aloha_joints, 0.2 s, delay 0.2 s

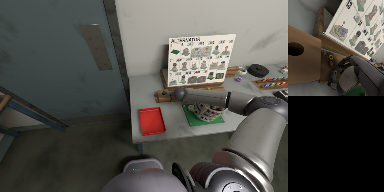R joints 100 60 52 107 -136 -66 107, 507 -283 7, 0 -1 -100, 75 -66 0, 3, tips 15 27 90, 16 49 91, 5 37 55, -9 34 50. Torso joints 810. Base. Head -6 54. Camera 123 -9 612, 58 -6 -81, -10 -100 0
[1.737, 1.042, 0.905, 1.863, -2.370, -1.145, 1.874, 0.04, 0.015, 0.027, 0.090, 0.016, 0.049, 0.091, 0.005, 0.037, 0.055, -0.009, 0.034, 0.050, 0.810, 0.000, 0.000, 0.000, -0.098, 0.949]

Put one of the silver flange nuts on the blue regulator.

[1.969, 1.348, 0.897, 2.037, -2.277, -1.016, 1.299, 0.00, 0.016, 0.033, 0.088, 0.017, 0.042, 0.088, 0.005, 0.038, 0.053, -0.009, 0.035, 0.048, 0.808, 0.000, 0.000, 0.000, -0.097, 0.948]
